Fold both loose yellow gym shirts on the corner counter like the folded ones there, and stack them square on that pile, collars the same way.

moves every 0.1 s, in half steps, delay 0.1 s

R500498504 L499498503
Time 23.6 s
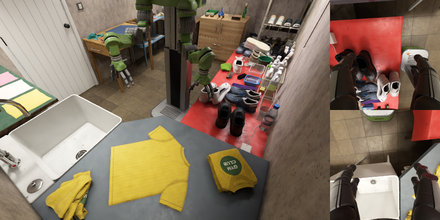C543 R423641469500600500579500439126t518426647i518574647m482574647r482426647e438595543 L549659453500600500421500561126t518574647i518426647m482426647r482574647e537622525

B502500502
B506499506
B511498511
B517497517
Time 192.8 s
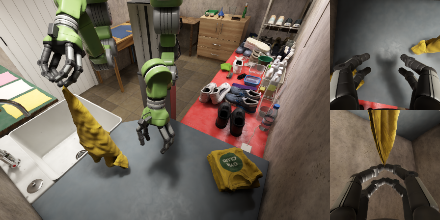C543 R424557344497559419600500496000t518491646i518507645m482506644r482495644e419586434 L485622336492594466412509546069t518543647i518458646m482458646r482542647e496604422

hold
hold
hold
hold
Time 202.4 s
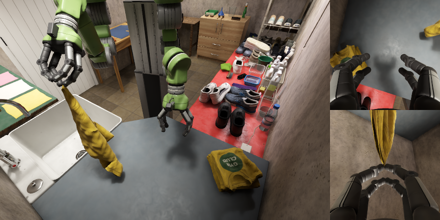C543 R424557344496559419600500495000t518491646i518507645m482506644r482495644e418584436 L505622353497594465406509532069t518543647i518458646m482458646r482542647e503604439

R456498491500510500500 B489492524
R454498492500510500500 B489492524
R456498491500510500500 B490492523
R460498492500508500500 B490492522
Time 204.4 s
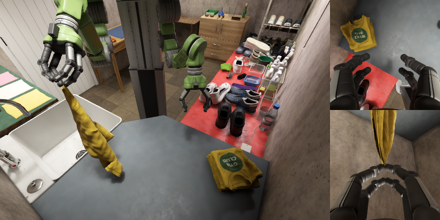C543 R424557344496559419600500495000t518491646i518507645m482506644r482495644e416583439 L528622382504594466401509511069t518543647i518458646m482458646r482542647e507604467

hold
L471498498494506502500t500499500
L447498491490510506500i500501500m500501500r500499500
L437500488488512507500t500496500i500506500m500506500r500494500
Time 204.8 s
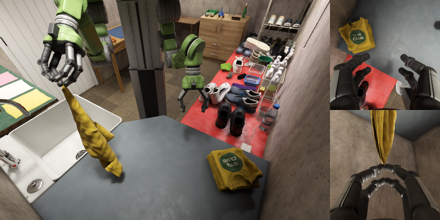C543 R424557344496559419600500495000t518491646i518507645m482506644r482495644e416583439 L522622381501592462401507514068t518542647i518458646m482458646r482542647e506605468

L436500490488514507500t500498500i500502500m500502500r500498500
L436500490488514507500t500496500i500505500m500505500r500495500
L438498490488512507500t500499500i500499500m500499500r500501500
L441500491488512507500i500499500m500499500r500501500
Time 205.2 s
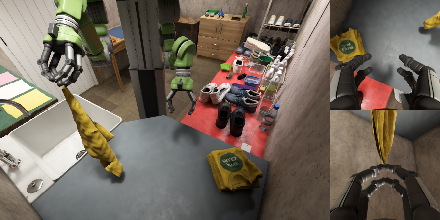C543 R424557344496559419600500495000t518491646i518507645m482506644r482495644e416583439 L508622378493589454403504523060t518539647i518462647m482462646r482538647e503608471

L443500492488514507500i500499500m500499500r500501500
L443498492487514510500
Re500500500 L443500492488512509500e493520505
L443500492488512507500t500496499i500506499m500506499r500494499
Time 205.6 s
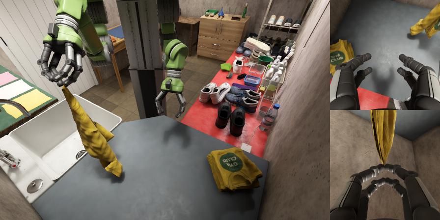C543 R424557344496559419600500495000t518491646i518507645m482506644r482495644e416583439 L497622375485584448405502531062t518539647i518461646m482461646r482539647e502610473

L446498493488514507500t500498500i500502500m500502500r500498500
L448498494488514507500t500496500i500505500m500505500r500495500
L448500494488512507500t500500501i500500501m500500501r500500501
L448500494488512509500
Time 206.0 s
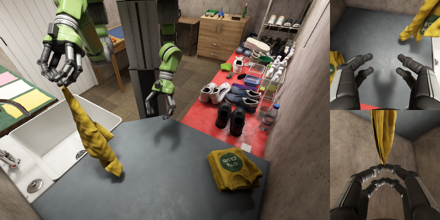C543 R424557344496559419600500495000t518491646i518507645m482506644r482495644e416583439 L485622373476578443408501540054t518535647i518465646m482465646r482535646e500614474

L448498494488510509500t500501500r500501500
L450498498490510506500i500499500m500499500
L451498500490510506500i500500499m500500499
L449498502490510508500
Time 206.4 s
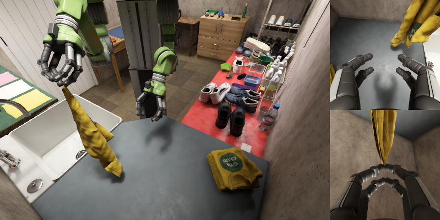C543 R424557344496559419600500495000t518491646i518507645m482506644r482495644e416583439 L474622371467572439412500547056t518536647i518464647m482464647r482536647e499616476

L449496502490510508500t500499500i500501500m500501500r500499500
L451496506491510505500
L452496508491510505500
L452496508490510508500t500499500
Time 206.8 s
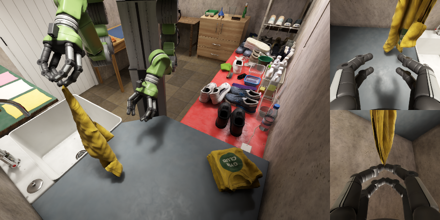C543 R424557344496559419600500495000t518491646i518507645m482506644r482495644e416583439 L463621372459566437416499554055t518536647i518465647m482465646r482535647e498618478

L452496510490510508500
L453494512490510506500
L453494512490510506500
L454494514490510508500t500495499i500506499m500506499r500494499
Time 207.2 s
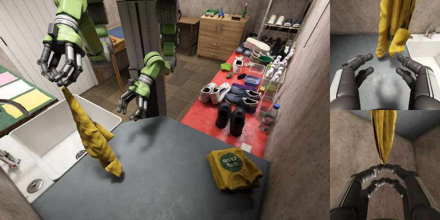C543 R424557344496559419600500495000t518491646i518507645m482506644r482495644e416583439 L453620373452559436420499560054t518535647i518465647m482465647r482535647e497619480

L453494516490510508500t500498500i500502500m500502500r500498500
L455494517490510506500t500496499i500505499m500505499r500495499
L455494517491510505500t500501500i500499500m500499500r500501500
L455494517492510507500
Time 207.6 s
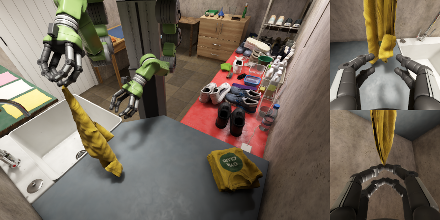C543 R424557344496559419600500495000t518491646i518507645m482506644r482495644e416583439 L442619376444552435424500565046t518531646i518469646m482469646r482531646e497621483

L460494518492510507500m500498501
L476496511493506505500
hold
L499498503
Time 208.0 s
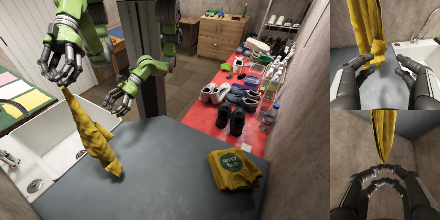C543 R424557344496559419600500495000t518491646i518507645m482506644r482495644e416583439 L435618378439547436428500569049t518533646i518467646m482467647r482533646e497622484

hold
hold
L500502504
R499496503 L500508504
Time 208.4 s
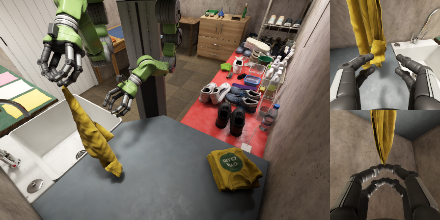C543 R424557344496559419600500495000t518491646i518507645m482506644r482495644e416583439 L435618379439547436428500569049t518533646i518467646m482467647r482533646e497622485

L501514502e498522494
L501520502
Re502506489 L501526502e498532494
Re502504489 L499528503e498534494
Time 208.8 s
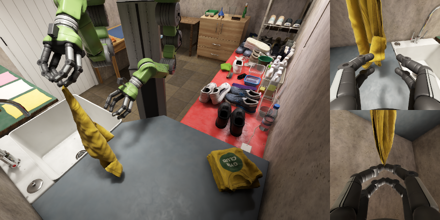C543 R424556344496559419600500495000t518491646i518507645m482506644r482495644e416583437 L436623379439547436428500569049t518533646i518467646m482467647r482533646e497627485

Re502508489 L499536503e498540494
Re502504489 L499534503e498538494
Re502506489 L499538503e499540496
Re502504489 L499540503e499540496
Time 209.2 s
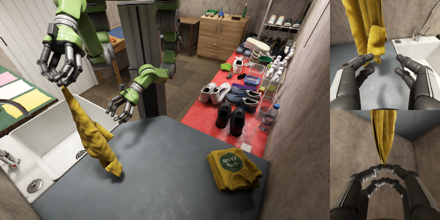C543 R424557344496559419600500496000t518491646i518507645m482506644r482495644e417585436 L435630379439547436428500569049t518533646i518467646m482467647r482533646e497634484

Re503504490 L501540502e499540498
Re501504491 L501540502e499538498
Re501504491 L501538502e499536498
Re502504493 L499534503e499534498
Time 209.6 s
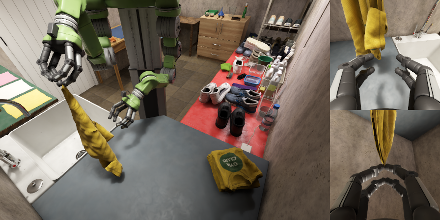C543 R424557344496559419600500496000t518491646i518507645m482506644r482495644e417586433 L435640378439547436428500569049t518533646i518467646m482467647r482533646e497644484

Re502504493 L499530503e500532496
Re502506493 L499526503e500530496
R500500504e502506493 L499520503e500526494
Re500504496 L501514502e500520494
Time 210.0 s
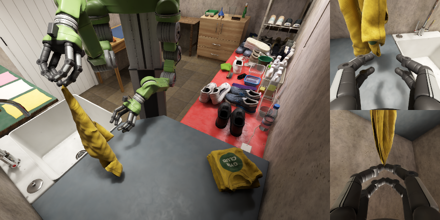C543 R424557344496559419600500496000t518491646i518507645m482506644r482495644e418587432 L435646378439547436428500569049t518533646i518467646m482467647r482533646e497651484

Re499502498 L501508502e500512496
Le499502498
Re499500498 Le501500497
L500502504
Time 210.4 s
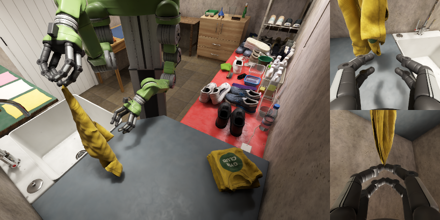C543 R424557344496559419600500496000t518491646i518507645m482506644r482495644e418587432 L435647378439547436428500569049t518533646i518467646m482467647r482533646e496652484

hold
hold
hold
hold
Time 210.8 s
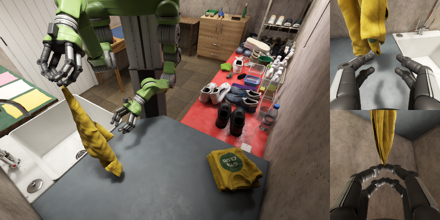C543 R424557344496559419600500495000t518491646i518507645m482506644r482495644e418587432 L435648379439547436428500569049t518533646i518467646m482467647r482533646e497652484

L491502499495496504500m500501499r500499500
L481506495488492509500t500496500i500506500m500507499r500494500
L476508494485488510500t500498500i500502500m500502500r500498500
L478508493485488510500t500496499i500505499m500505499r500495499
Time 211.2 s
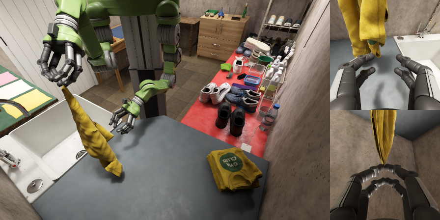C543 R424557344496559419600500495000t518491646i518507645m482506644r482495644e418587432 L433649377440541431425501566045t518531646i518470646m482470646r482530646e497653486

L479508491487488510500t500499500i500500501m500499500r500501500
L479506491487488510500i500500501m500500501r500500501
L479506491487488510500t500498500i500504500m500504500r500496500
L480506488485488512500t500499500i500501500m500501500r500499500
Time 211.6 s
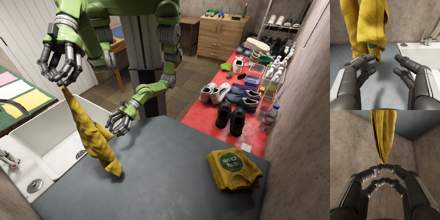C543 R424557344496559419600500495000t518491646i518507645m482506644r482495644e418587432 L428650375444529423419502559042t518529646i518471647m482471646r482529647e497655488

L480502488485490512500t500497500i500505499m500504499r500496499
L480502488487490510500t500499500i500500501m500500501r500500501
L480502488487488510500t500498500i500504500m500504500r500496500
L482502488487488510500i500499500m500500501r500500501
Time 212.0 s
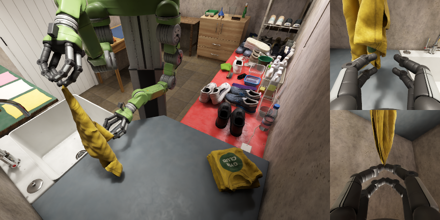C543 R424557344496559419600500495000t518491646i518507645m482506644r482495644e418587432 L424651371449517416415501552037t518527646i518474647m482474646r482526647e497657488

L482502488487492510500t500500501
L482498486488494507500
L485498482489494504500m500499500r500501500
L486498480489496504500t500499500i500501501m500500499r500500499
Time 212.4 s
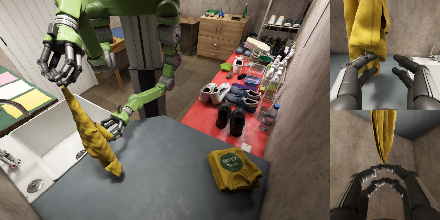C543 R424557344496559419600500495000t518491646i518507645m482506644r482495644e418587432 L420650367454505411411500546037t518527647i518473646m482474647r482526647e494658485

L486498480489496504500i500501500
L486496480490494506500m500501500r500499500
L486494480491494505500
L486494480491496504500t500499500
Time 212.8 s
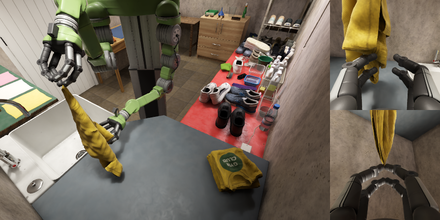C543 R424557344496559419600500495000t518491646i518507645m482506644r482495644e418587432 L417650363457497410410500543035t518526647i518475647m482475646r482525646e491659481

L491496488
hold
hold
hold
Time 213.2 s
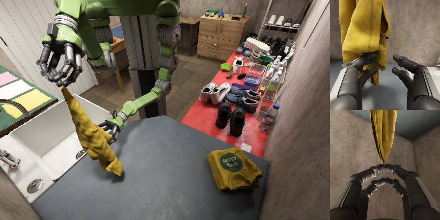C543 R424557344496559419600500495000t518491646i518507645m482506644r482495644e418587432 L416650360458494410409500542034t518525647i518475646m482475647r482525647e489660478

hold
hold
L503498501
hold
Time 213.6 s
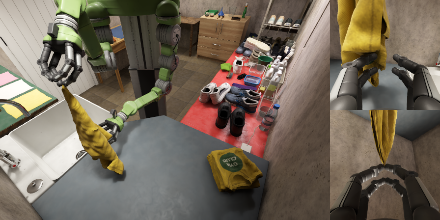C543 R424557344496559419600500495000t518491646i518507645m482506644r482495644e418587432 L416649360458494410409500542034t518525647i518475646m482475647r482525647e489660478

L501498502498500501500
hold
hold
hold
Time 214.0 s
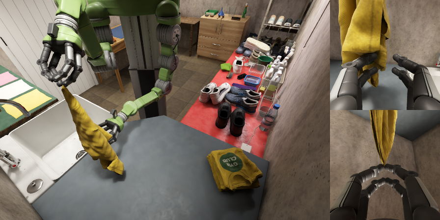C543 R424557344496559419600500495000t518491646i518507645m482506644r482495644e418587432 L416649360458493410409500542034t518525647i518475646m482475647r482525647e489660478

hold
hold
hold
hold
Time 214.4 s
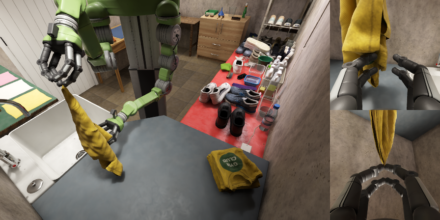C543 R424557344496559419600500495000t518491646i518507645m482506644r482495644e418587432 L416649360458493410409500542034t518525647i518475646m482475647r482525647e489660478

hold
hold
L501496502
L499488498498500501500
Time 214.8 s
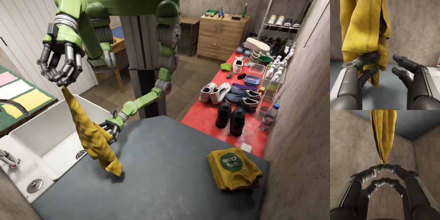C543 R424557344496559419600500495000t518491646i518507645m482506644r482495644e418587432 L416649360458493410409500542034t518525647i518475646m482475647r482525647e489660479

L498478494496502501500t500501500m500499500r500501500
L498474494496502501500
L498474494496500501500i500499500
L499476496496500501500
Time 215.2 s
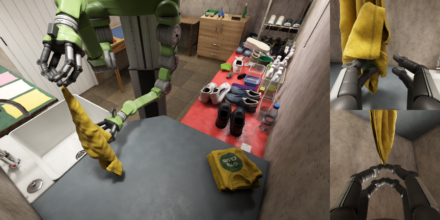C543 R424557344496559419600500495000t518491646i518507645m482506644r482495644e418587432 L416644359457490410410500543035t518526647i518474646m482474647r482526647e488659477

L499476496495502504500
L499478496
L499478496496502501500
L499478498
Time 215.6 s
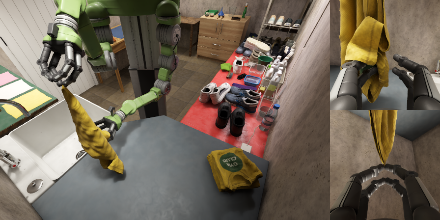C543 R424557344496559419600500495000t518491646i518507645m482506644r482495644e418587432 L415640357457487411410500544036t518526647i518474647m482474647r482526647e487659476

L499480498498502501500
L497480499
L498482501498500501500
L500482500496500501500
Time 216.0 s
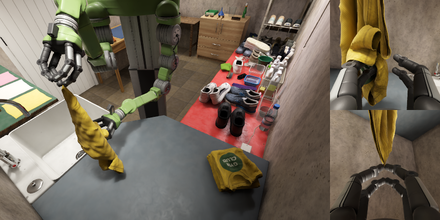C543 R424557344496559419600500495000t518491646i518507645m482506644r482495644e418587432 L415636357456486411411500545036t518526647i518474647m482474647r482526647e487657475

L500482500496502501500
hold
L501496502
hold
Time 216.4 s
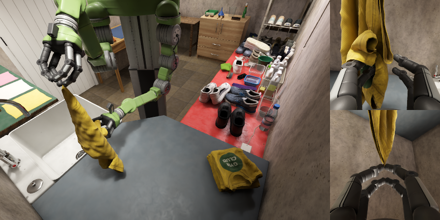C543 R424557344496559419600500495000t518491646i518507645m482506644r482495644e418587432 L415634356455484412411500546036t518526647i518474647m482474647r482526647e486657474

hold
hold
hold
hold
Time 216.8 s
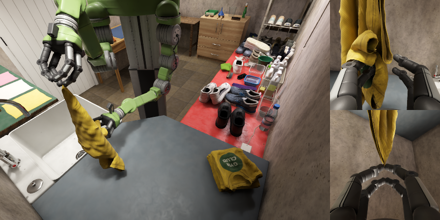C543 R424557344496559419600500495000t518491646i518507645m482506644r482495644e418587432 L415634356455484412411500546036t518526647i518474647m482474647r482526647e486657474

hold
hold
hold
hold
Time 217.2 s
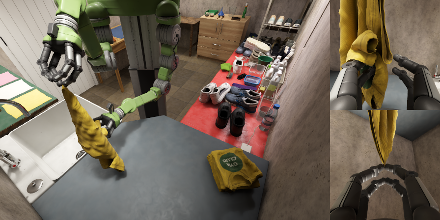C543 R424557344496559419600500495000t518491646i518507645m482506644r482495644e418587432 L415634356455484412411500546036t518526647i518474647m482474647r482526647e486657474

hold
L504514509504500499500i500501500
L508530516509498496500
L510536520510498494500
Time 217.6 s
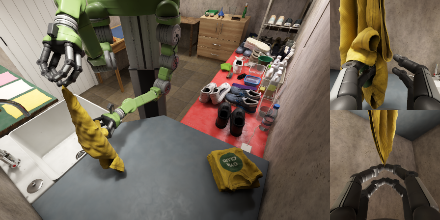C543 R424557344496559419600500495000t518491646i518507645m482506644r482495644e418587432 L415636357455487412411500545036t518526647i518474647m482474647r482526647e487657475

L510532520509498495500t500499500m500501500r500499500
L508530521509498496500
L508524521509498496500
L509520522510500494500t500499500i500501500m500501500r500499500
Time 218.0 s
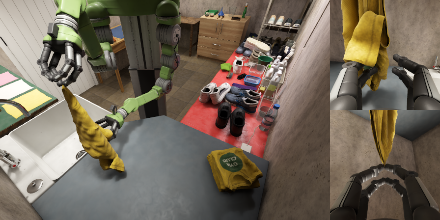C543 R424557344496559419600500496000t518491646i518507645m482506644r482495644e418587432 L417643361456495410410500544034t518525647i518475646m482475647r482525647e489658479

L508518525510500494500
L508516527510500494500i500501500m500501500r500499500
L508514527511500496500t500499500i500502500m500502500r500498500
L506510526511500496500t500496499i500505499m500505499r500494499
